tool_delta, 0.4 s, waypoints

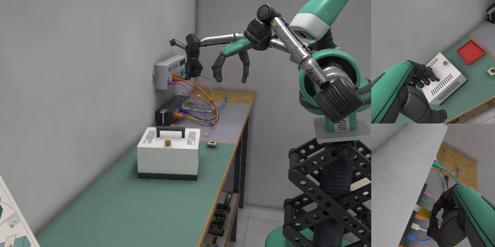R 13 366 1834, -21 98 -2, 33 9 94, 0, tips 15 39 107, 19 53 109, 7 45 63, -10 43 57, -22 41 51. L 151 231 1211, 0 100 0, 97 0 -26, 61, tips 15 -9 125, 21 -85 126, 4 -85 125, -12 -86 122, -27 -87 110. Base. Camera 538, 0 30 95, 100 -1 0

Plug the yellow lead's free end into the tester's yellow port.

R505499496500503498500t502506497i501493496m500500501r500500500l501500501 L500500500500500500501t500500500i500501500m500500500r500500500l500500500 B500500500
